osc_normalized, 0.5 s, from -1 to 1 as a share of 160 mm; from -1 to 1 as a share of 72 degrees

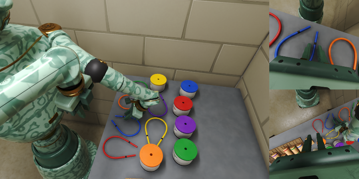R 406 -42 357, -3 10 -99, -3 99 10, 18. L 437 203 18, -57 -16 -81, -27 96 1, 23. Camera 677 -288 805, -25 64 -73, 93 37 0

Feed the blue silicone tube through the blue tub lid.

[0.000, 0.000, 0.000, 0.000, 0.000, 0.000, 0.67, 0.001, -0.001, -0.015, 0.000, 0.000, 0.000, 0.58]
